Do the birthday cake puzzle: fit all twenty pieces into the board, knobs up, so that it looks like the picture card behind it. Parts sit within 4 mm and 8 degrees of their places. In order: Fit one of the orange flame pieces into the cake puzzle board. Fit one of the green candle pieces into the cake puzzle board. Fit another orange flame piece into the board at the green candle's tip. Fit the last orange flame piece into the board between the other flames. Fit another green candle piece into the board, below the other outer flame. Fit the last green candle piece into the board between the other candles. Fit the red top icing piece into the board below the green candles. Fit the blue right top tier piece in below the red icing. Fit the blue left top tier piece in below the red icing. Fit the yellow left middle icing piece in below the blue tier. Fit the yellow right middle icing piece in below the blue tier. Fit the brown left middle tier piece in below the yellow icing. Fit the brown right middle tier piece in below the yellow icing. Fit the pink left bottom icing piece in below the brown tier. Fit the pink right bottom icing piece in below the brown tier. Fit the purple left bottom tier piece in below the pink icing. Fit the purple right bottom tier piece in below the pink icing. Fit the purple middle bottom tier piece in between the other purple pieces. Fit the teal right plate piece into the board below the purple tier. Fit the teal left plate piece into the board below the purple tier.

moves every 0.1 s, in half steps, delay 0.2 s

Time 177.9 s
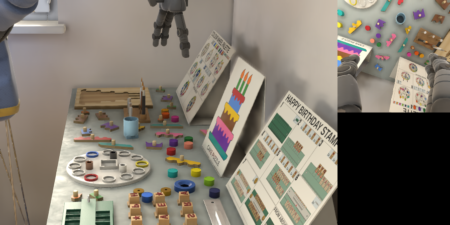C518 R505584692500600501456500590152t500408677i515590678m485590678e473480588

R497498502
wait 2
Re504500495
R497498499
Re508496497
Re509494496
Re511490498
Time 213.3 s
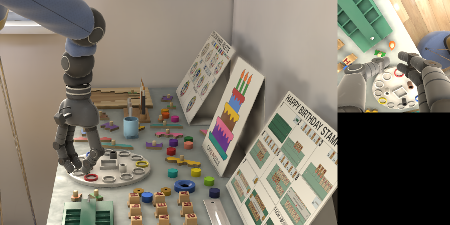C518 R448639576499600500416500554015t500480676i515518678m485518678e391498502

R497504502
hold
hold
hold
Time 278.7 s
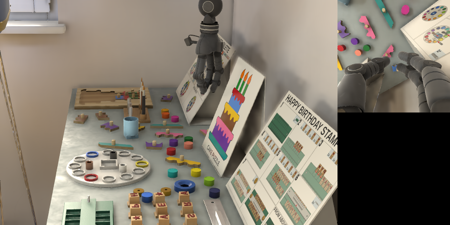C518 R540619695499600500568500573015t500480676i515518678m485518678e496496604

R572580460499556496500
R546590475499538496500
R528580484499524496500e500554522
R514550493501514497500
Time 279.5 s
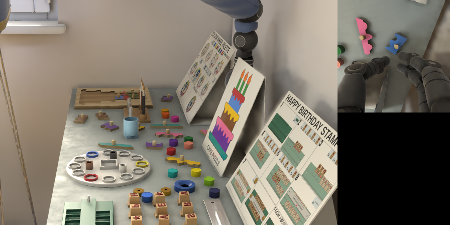C518 R561642682499600500597501524015t500480676i515518678m485518678e495512607

hold
hold
R498496504
hold
hold
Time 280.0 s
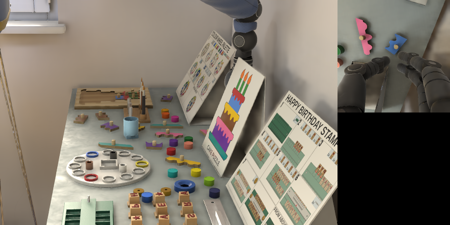C518 R561642683500600500597500525015t500480676i515518678m485518678e495512607

R497496502
hold
R498498504
R497506517499500498500
R495516529
R496524527
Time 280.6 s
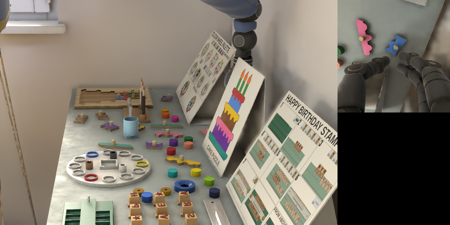C518 R561643684500600500597500525015t500480676i515518678m485518678e496513608

R497528514
R498526504
R498520501
R498508501
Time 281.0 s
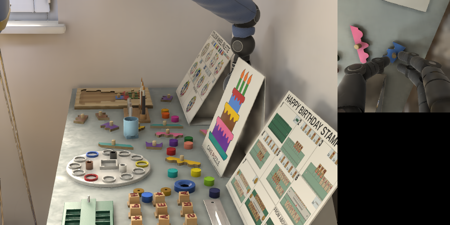C518 R560649687500600500597500525015t500480676i515518678m485518678e496517612

hold
hold
hold
hold
R497498499
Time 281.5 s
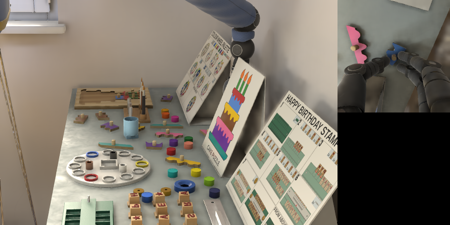C518 R561650688500600500597500525015t500480676i515518678m485518678e496518613

hold
R497496499
hold
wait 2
Rt500504500i500494500m500495500
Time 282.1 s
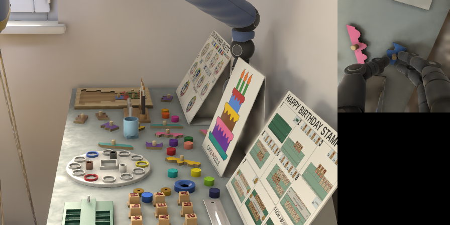C518 R560650687500600500597500525015t500480676i515518678m485518678e496518612

hold
Rt500504500i500494500m500495500
Rt500504500i500494500m500495500
Rt500504500i500494500m500495500
Rt500499500i500499499m500495500
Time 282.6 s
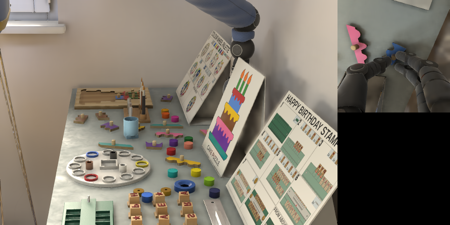C518 R560650687500600500597500525006t500484676i515513679m485513678e496518612

Rt500502499i500496498m500499499
Rt500505498i500494498m500499499
R498492501i500495498m500499499
R498480501i500495498
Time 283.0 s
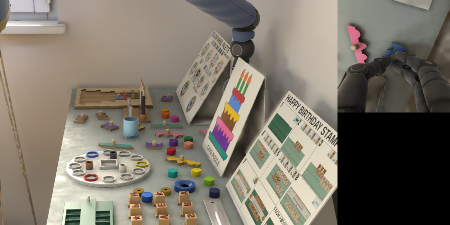C518 R560650687500600500597500525002t500485677i515511679m485509677e496518612

R494462502500496500500i500494498
R484446505500492500500e503468491
R463430513500480500500e504456485
R433422523498462501500e501448476
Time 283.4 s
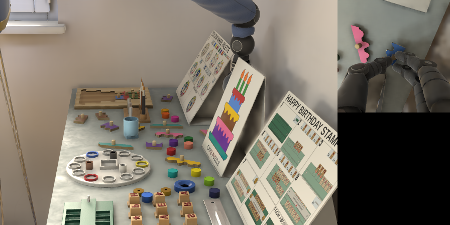C518 R560645687501600500596499526001t500486676i515512679m485508677e496516611

R414416530498448501500e500446474
R408416535499444503500e501446483
R404422540499438503500e501448490
R398442546499434503500e503456505
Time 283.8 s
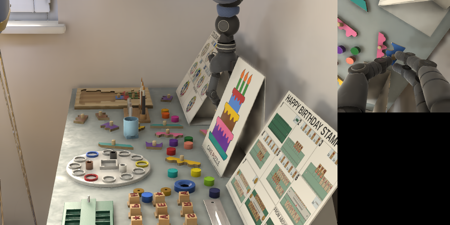C518 R546630692502600500585499553001t500486676i515512679m485508677e496505605

R393460552499428503500
R393466559499424503500
R392474565498420504500
R392472569498420504500e513476552
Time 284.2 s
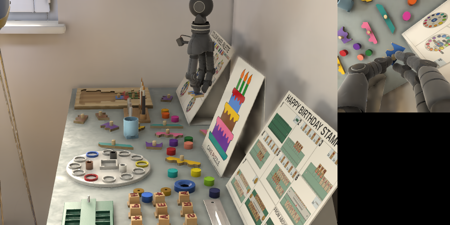C518 R523618703502600500544499590001t500486676i515512679m485508677e496493605

R395472574499420503500e512470562
R400472578499420503500
R402474584499418503500
R408484585499420503500
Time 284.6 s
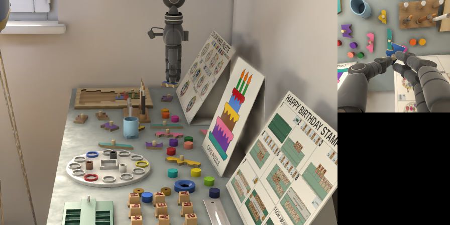C518 R501612718501600500488500599001t500486676i515512679m485508677e499487618

R411490590499418503500e507486598
R416494594499418503500e505484605
R419498599501420502500e500488608
R424500603501420502500
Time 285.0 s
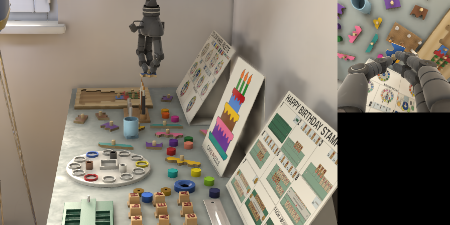C518 R485610733501600500441501580001t500486676i515512679m485508677e500484633

R430510601500422500500
R438524601500424500500
R443546598500430500500e481522613
R449560596501432502500e476528612
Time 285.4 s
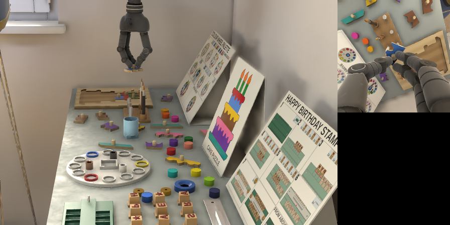C518 R469613757500600500404501529001t500486676i515512679m485508677e498483664

R453566596501434502500
R457566598502436499500
R460566599502438499500
R462566602502436499500
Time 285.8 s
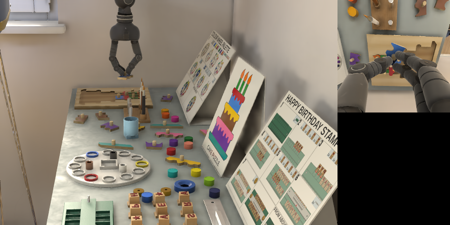C518 R460625774499600499401499487001t500486676i515512679m485508677e494488682

R470560589502444499500e460562581
R477546570502458499500e472568548
R486530540503476501500e484556523
Re494526506
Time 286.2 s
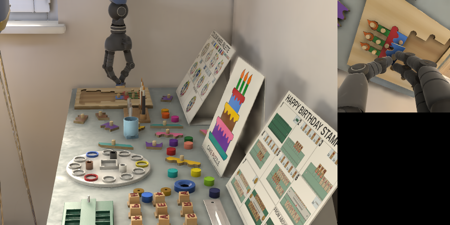C518 R453639795500600499417499445001t500486676i515512679m485508677e484501706

R500502500502498499500
hold
R499496498502500499500
hold
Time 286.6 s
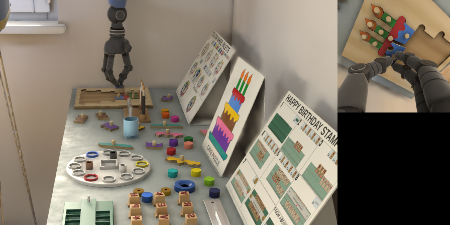C518 R452641798500600500420499441001t500486676i515512679m485508677e483504708

hold
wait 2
R500500500
hold
hold
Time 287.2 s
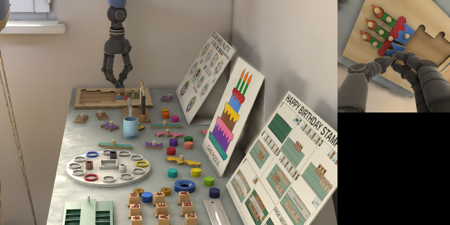C518 R452641797500600500420500441001t500486676i515512679m485508677e483504707

hold
R492508496
R489518491498500501500
R490520492
R496516498
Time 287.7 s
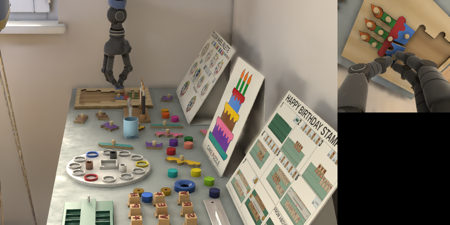C518 R451643796499600500420499441001t500486676i515512679m485508677e483505707

R498514501
R498514501
R501510502e500522493
R504504502e503528486
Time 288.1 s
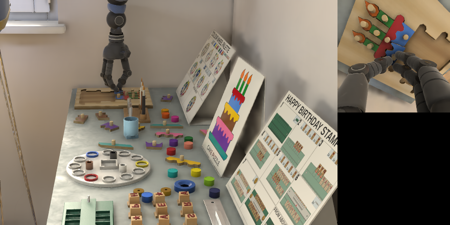C518 R451647796499600499419499441001t500486676i515512679m485508677e482508708

R503502501e503530486
R502502499e503526486
hold
hold
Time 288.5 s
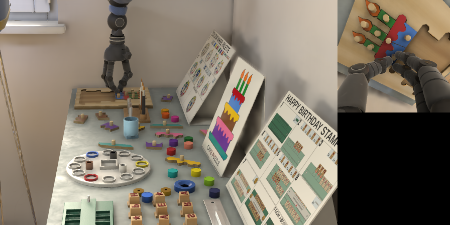C518 R452648796499600500419499441001t500486676i515512679m485508677e483513705

hold
R498498501500500500500
R498498501t500503499i500495498
Rt500501500i500498500
Rt500499500i500501500m500501500
Rt500498500i500502500m500503500
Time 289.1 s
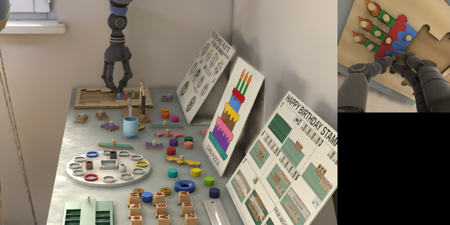C518 R452648797499600500419499441002t500485677i515512679m485508677e483514705

Rt500496500i500503500m500504500
Rt500496500i500504500m500505500
Rt500496500i500506499m500507501
Rt500498500m500506501
Ri500502499m500505501
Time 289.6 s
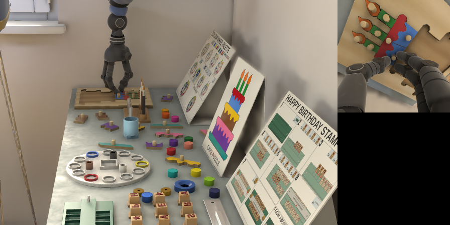C518 R452648797499600500419499441012t500481677i515517679m485514677e483514705

hold
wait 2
R497496499
R497488499
R498476497500498500500
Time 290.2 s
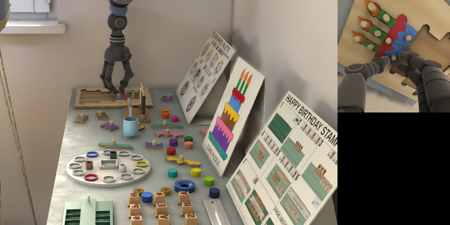C518 R452648797499600500419499441016t500480677i515519678m485518678e483514705

R495466482500490500500
R488460460500478500500
R482466423500458500500
R480476391500440500500
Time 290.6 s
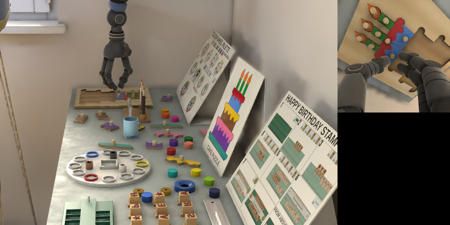C518 R451643794499600500423499437016t500480677i515519678m485518678e484511704

R484484371500430500500
R490486370501428502500e536446414
R499486369499424503500e532446411
R508486370498422501500e530446411
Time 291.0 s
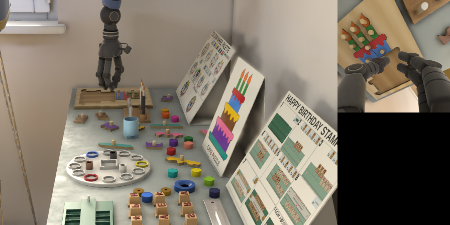C518 R448639768500600501462501407016t500480677i515519678m485518678e493498686

R517486374497424502500
R526486377498424501500
R536486380498424501500
R545488379498422501500e513448393
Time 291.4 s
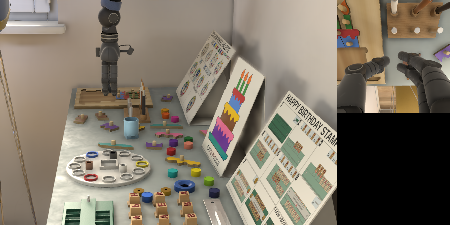C518 R452636742500600501516500401016t500480677i515519678m485518678e498487667

R554494385498424501500e508450396
R560506391498426501500e504466397
R566520396498430501500e501480401
R567532405498434501500e500496406
